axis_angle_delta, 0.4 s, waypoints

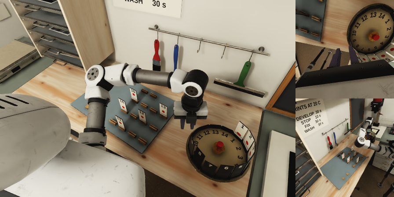R 540 -249 239, 0 0 -100, 27 -96 0, 26. Base. Camera 119 -261 844, 63 25 -74, 31 -95 -5

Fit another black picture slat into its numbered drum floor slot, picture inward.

position: 6.3 8.2 -0.9; rotation: 0.01 0.01 -1.00 31.4
base: 0.0 0.0 0.0
